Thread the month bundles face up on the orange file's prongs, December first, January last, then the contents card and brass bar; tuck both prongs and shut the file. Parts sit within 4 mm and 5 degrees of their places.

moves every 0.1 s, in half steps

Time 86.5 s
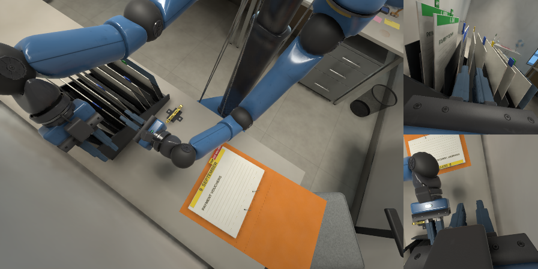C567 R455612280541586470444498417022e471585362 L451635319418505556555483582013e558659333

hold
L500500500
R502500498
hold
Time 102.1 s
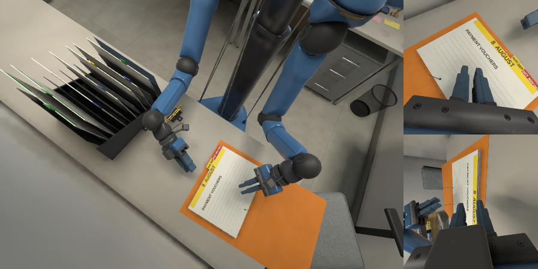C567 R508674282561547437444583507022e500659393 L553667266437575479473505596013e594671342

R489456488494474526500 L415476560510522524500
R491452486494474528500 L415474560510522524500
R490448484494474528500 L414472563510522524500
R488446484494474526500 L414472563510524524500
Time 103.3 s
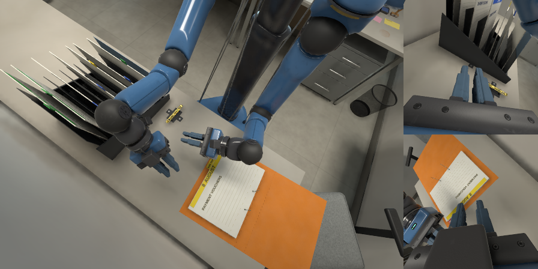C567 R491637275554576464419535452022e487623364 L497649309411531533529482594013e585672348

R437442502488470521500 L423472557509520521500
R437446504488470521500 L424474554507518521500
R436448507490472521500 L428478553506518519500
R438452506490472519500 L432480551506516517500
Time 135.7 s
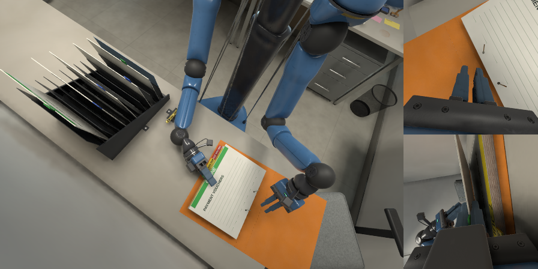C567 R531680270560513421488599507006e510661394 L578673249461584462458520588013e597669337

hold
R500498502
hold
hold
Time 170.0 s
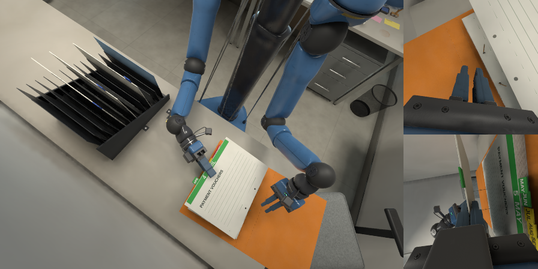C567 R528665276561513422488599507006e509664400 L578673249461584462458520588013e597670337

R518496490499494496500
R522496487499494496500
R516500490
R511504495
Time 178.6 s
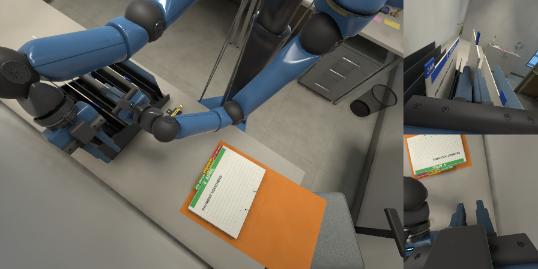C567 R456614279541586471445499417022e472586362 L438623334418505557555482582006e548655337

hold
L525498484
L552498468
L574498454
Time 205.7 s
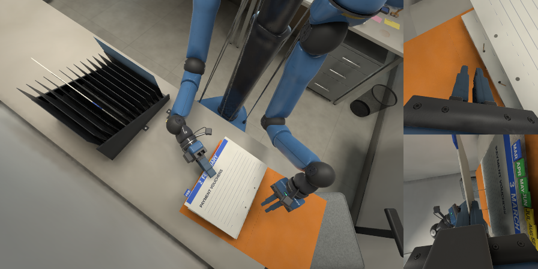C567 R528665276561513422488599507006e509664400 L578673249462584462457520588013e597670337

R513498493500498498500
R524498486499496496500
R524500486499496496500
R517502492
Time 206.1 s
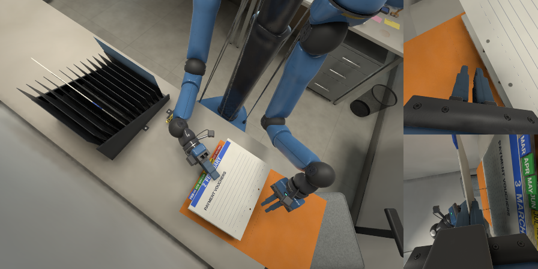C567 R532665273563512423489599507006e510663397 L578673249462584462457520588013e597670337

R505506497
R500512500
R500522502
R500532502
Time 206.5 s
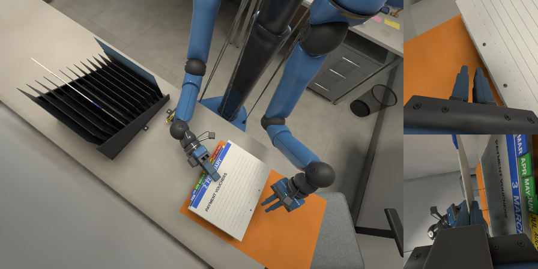C567 R533668273563512423489599506006e510663397 L578673249462584462457520588013e597670337

R500546500
R500550500500500502500
R500532500
hold
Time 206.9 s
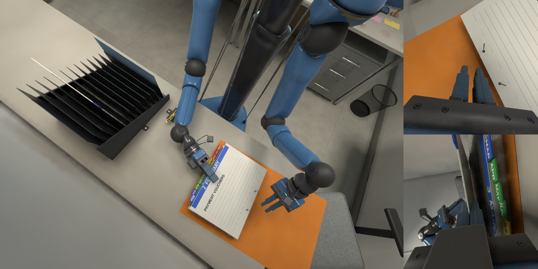C567 R533677273562513423488599507006e510663396 L578673249462584462457520588013e597670337

hold
R500498502
R500500502500500500516
hold
R500498500
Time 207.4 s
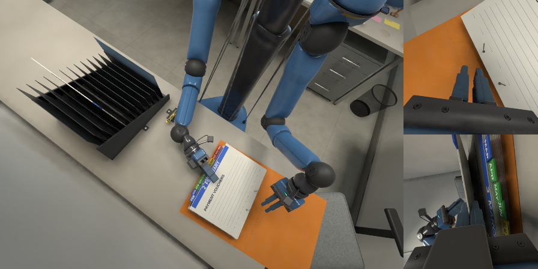C567 R533677273562513423488599507007e510663396 L578673249462584462457520588013e597670337

hold
hold
hold
R500500500500500502500
R500502502507500513500
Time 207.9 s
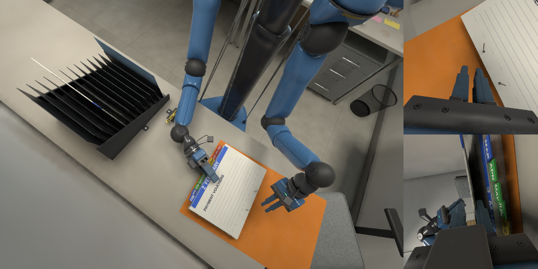C567 R533677273562513423488599507022e510663396 L578673249462584462457520588013e597670337

R498502502514500526500
R487502507517500531500
R473502515515500529500 L496498501500502502500
R444500531510500516500 L481494506503504505500
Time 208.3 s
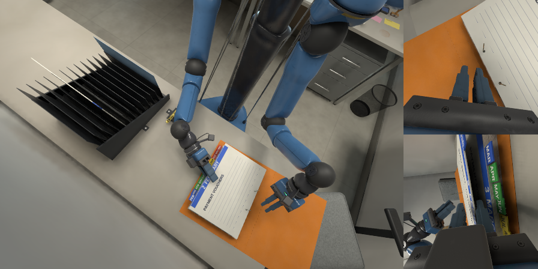C567 R530678274557534426468593518022e510663397 L578673249461584462457520588013e597670337

R420498545503500505500 L464490514504508507500
R421492541497494507500 L446486525505512511500
R439482528497488513500 L433482530506514515500
R456472514496486517500 L425480532506516519500
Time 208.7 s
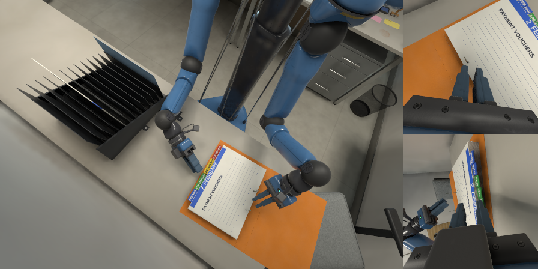C567 R514676283558539428461590517022e505664400 L567670254452582469463513592013e596670337

R466468506495482522500 L420478535509518521500
R477462497494480526500 L412476539509520521500
R481458490494478528500 L407472540509520521500
R485454487494476528500 L405472542509520522500
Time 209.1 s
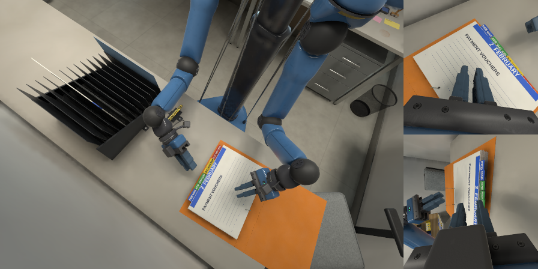C567 R508668283560547435443582506022e501659394 L548665263436575482476502597013e593669336

R484450483494474528500 L403472543509520522500
R485446481496474528500 L403470543509520522500
R484444477496474528500 L403468543509522522500
R482442477497474530500 L405468542507522523500
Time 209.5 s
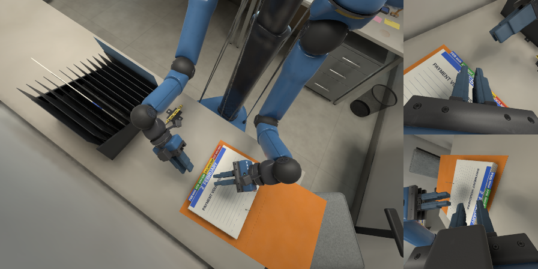C567 R504657279560558445427568491022e496649381 L527659273423564498492492599013e588669336

R480440476497476530500 L405468542507520523500
R472440478494474528500 L405468542510520524500
R463440482494474526500 L405468542510520524500
R450438487493474524500 L407466542509520522500
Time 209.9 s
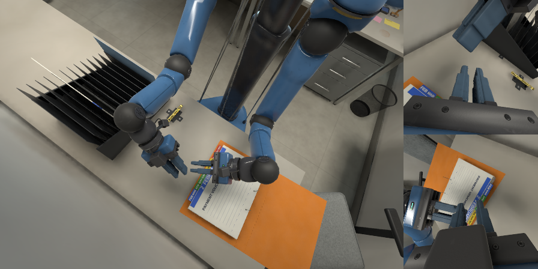C567 R498644274557569455418550473022e491634370 L506652283415550515509485599013e582668334

R439438492493472524500 L407466542509522522500
R428440498491472525500 L409466541509522522500
R419440504489472523500 L411466541507520523500
R414444509488472521500 L413466541507518523500
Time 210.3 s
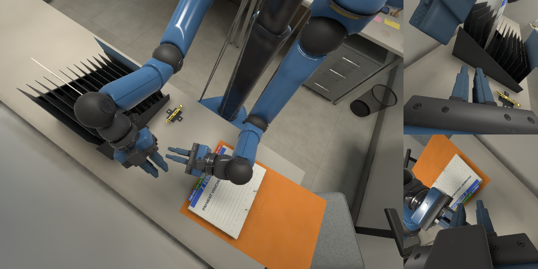C567 R483630273553576462418533452022e483616363 L486645292412534532528482594013e575665332

R411444514488472521500 L415468540509518522500
R412448518489472523500 L419468539509520521500
R416454519488474521500 L421470539507518521500
R424460519486476522500 L425472538506516519500
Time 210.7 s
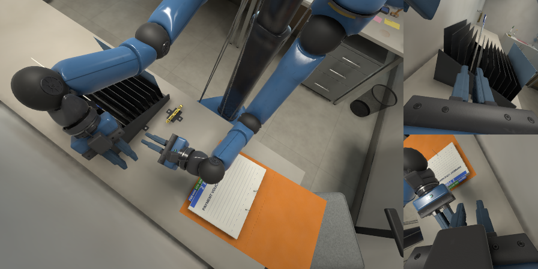C567 R464619277548581466427515434022e473599362 L467638301413517547544481588013e565661329

R431464520486476522500 L430476536506514517500
R437468519488478519500 L436480535505512513500
R446470516489480517500 L442486532505510511500
R458476512493484514500 L449494530
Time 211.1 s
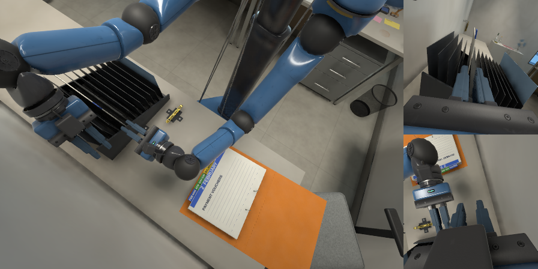C567 R449612282541585466438499422022e468588365 L453633310417506556555483582013e557656328

R469482509494490510500 L461500525
R483490506495494505500 L479500515
R497498503498498502500
L500498500
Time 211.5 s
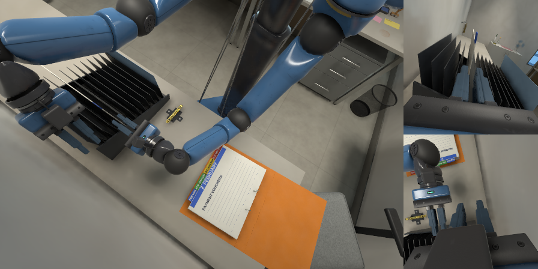C567 R445610283539585466443493418022e466585366 L447633313418505556555483582013e554655329

hold
hold
R500500500
L491500506
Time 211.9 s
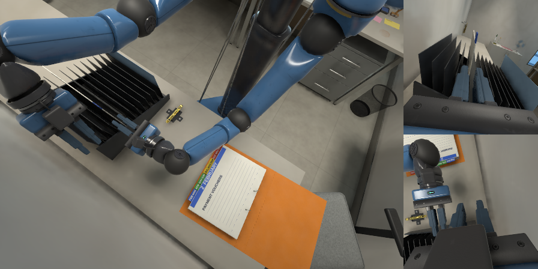C567 R445610283539585466442493418022e466585365 L447633313417505556555483582013e554655329

L475502518
L458502530
L443504538
L443504538
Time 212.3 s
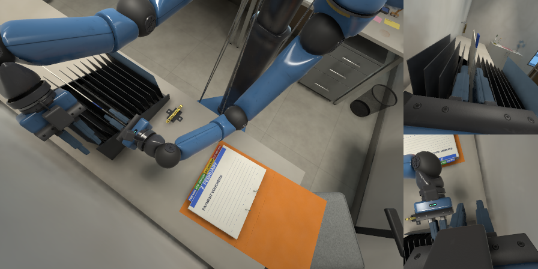C567 R445610283539586466442493418022e466585365 L439634319418505556555483582013e549653331

L454502531
L470500521
hold
hold
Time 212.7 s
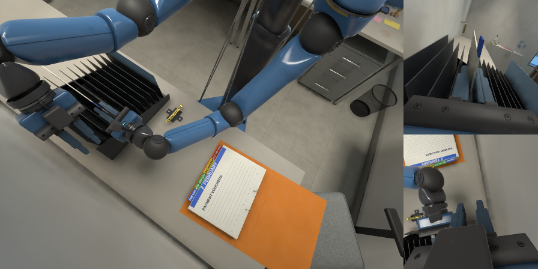C567 R445610283539585466442493418022e466585365 L432634324418505556555483582013e545651333

L502500500
L500500500500500500487
hold
hold
hold
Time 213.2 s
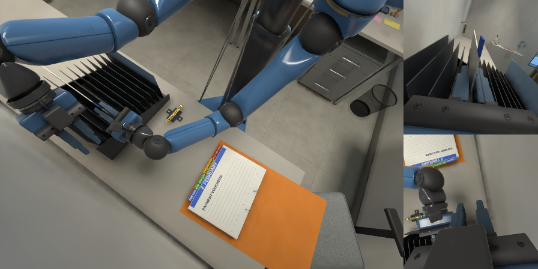C567 R445610283539585466442493418022e466585365 L432635324418505556555483582013e545651333

hold
hold
L500488498
L499472496
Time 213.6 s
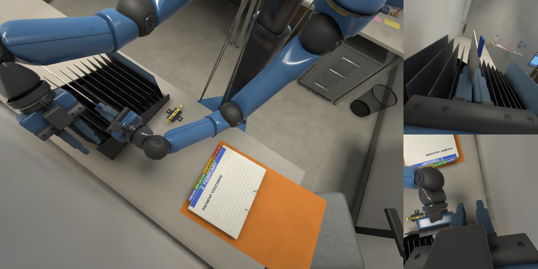C567 R445610283539585466442493418022e466585365 L432634324418505557555483582006e545651332

L499450496
L497430497
L497434497
L500454498
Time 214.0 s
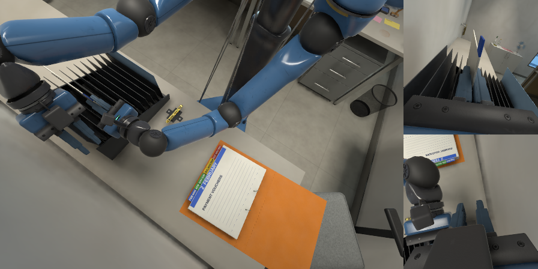C567 R445610283539585466442493418022e466585365 L431621323418506556555483582006e542647330

L500474498
hold
hold
hold
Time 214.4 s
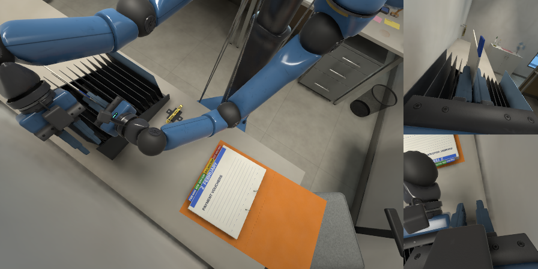C567 R445610283539585466442493418022e466585365 L431618322418506556555483582006e541646330

hold
L526498486
L553498469
L576498454
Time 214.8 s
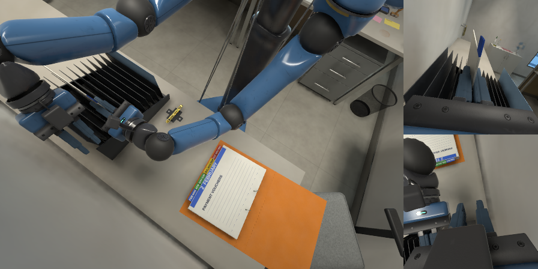C567 R445610283539585466442493418022e466585365 L438618318417506556555483582006e544648328

L588498445
L591500442
L589500443
L591498442
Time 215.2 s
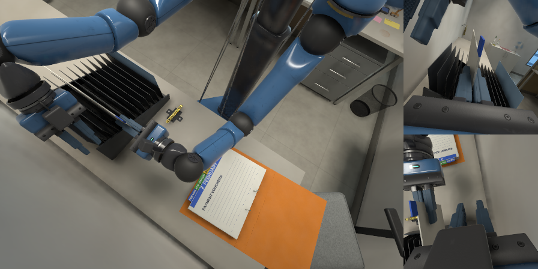C567 R445610283539585466442493418022e466585365 L458619304417505556555483582006e554652323

L591498442
L591500442
L591500442
L593498442
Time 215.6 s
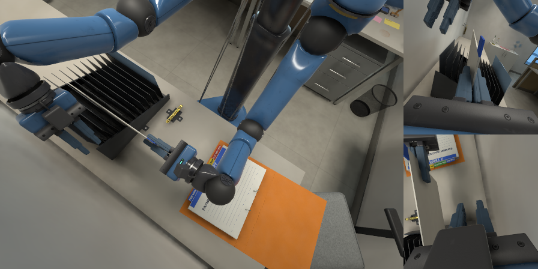C567 R445610283539585466442493418022e466585365 L478619291417505556555483582006e563654318

R502498500 L591498442
R514500499502498500500 L591498440
R530502495504498499500 L585502440
R541506491506498499500 L556526440494500499500
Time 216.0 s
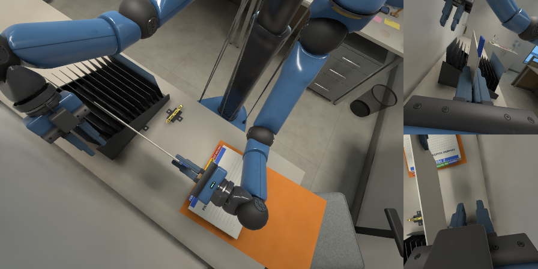C567 R449610282540586468443495418022e468585364 L496620278417506556555483582006e572652311

R549510489508496498500 L523552437487500495500
R551518490507496496500 L490564439482498494500
R549528491507496496500 L471564445481498496500
R544540488506496499500 L463546457482498500500
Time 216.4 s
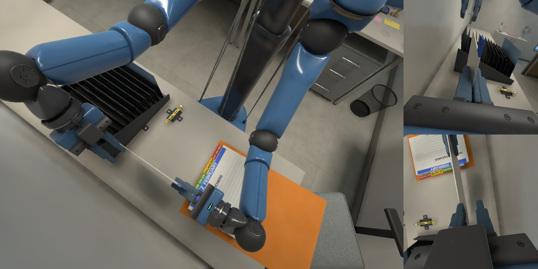C567 R460616279542587474446501416022e473588361 L494633265418516554554493584006e572647305

R536544488504498499500 L464524469486498501500
R523530493 L478510485492500502500
hold
hold
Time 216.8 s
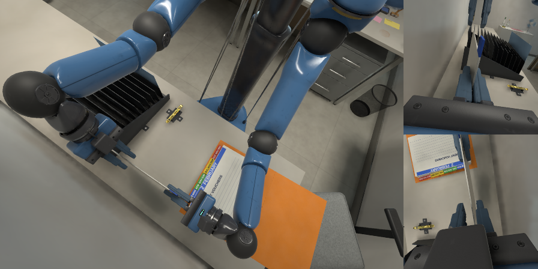C567 R464621277543587475446502416022e476591360 L490636262417518553554498584006e569643302

L500496502
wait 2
L500498500
hold
L500496500
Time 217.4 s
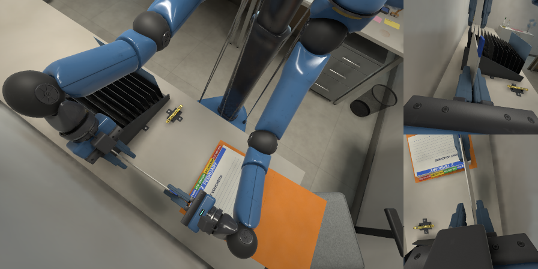C567 R464621278543587475446502416022e475591360 L490635262417518553554498584006e569643302

hold
hold
hold
R507512496500500502500
R517528492503500505500
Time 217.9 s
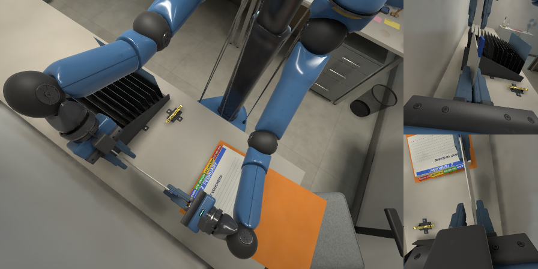C567 R465622277542587475446502416022e476592360 L490635262417518553554498584006e569643302

R524544488
R527552485
R522548487
R517532492
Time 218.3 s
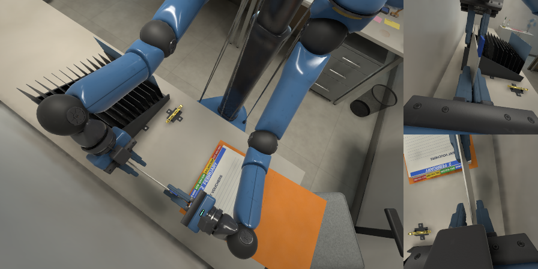C567 R470632274541588477446503416022e480596359 L490635262417518553554498584006e569643302

R508514498
hold
R500498500
R500498500500500500478
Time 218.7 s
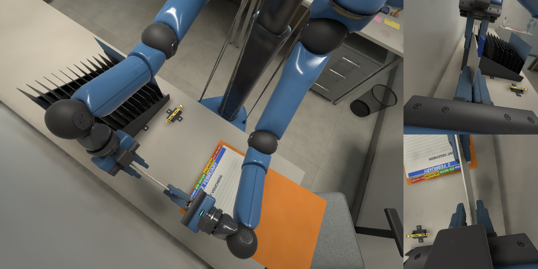C567 R471634274541588476446502416022e480598359 L490635262417518553554498584006e569643302

hold
hold
hold
hold
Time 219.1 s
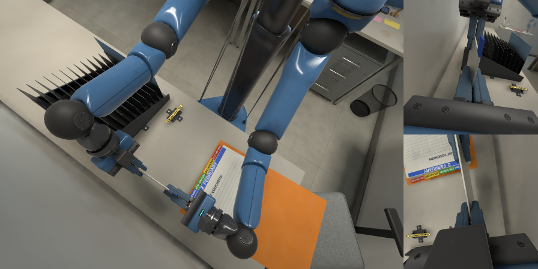C567 R471634274541588476446502416006e480597359 L490635262417518553554498584006e569643302

hold
L500500502500500500514
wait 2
L500498500
hold
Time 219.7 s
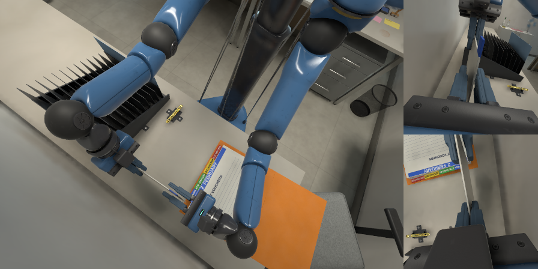C567 R471634274541588477446503416006e480597359 L490635262417518553554498584020e569643302

hold
L504498499
L518496490
R500494502 L538492479
